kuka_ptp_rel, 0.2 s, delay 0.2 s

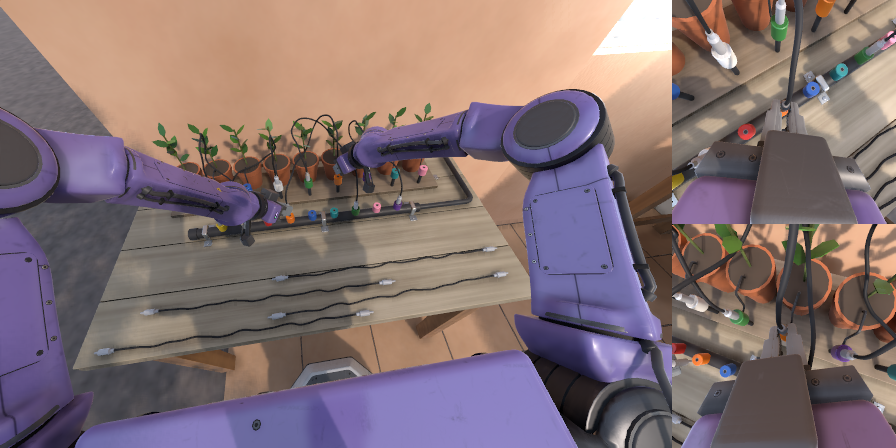R joints 117 17 33 79 -59 -18 25, 697 -111 134, 57 30 -77, 47 -88 0, 12. L joints 129 5 18 103 -62 10 19, 582 71 101, 48 -43 -76, -67 -74 0, 12. Torso joints 772. Base. Camera 122 -11 658, 57 -9 -82, -15 -99 0

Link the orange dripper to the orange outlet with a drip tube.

R: PTP_REL {A1 -0.08, A2 -0.33, A3 -0.54, A4 0.10, A5 -0.28, A6 0.73, A7 0.25}
R: GRIP(0.1)
L: PTP_REL {A1 -0.25, A2 -0.65, A3 -0.45, A4 -0.06, A5 0.41, A6 0.82, A7 -0.40}
L: GRIP(0.1)
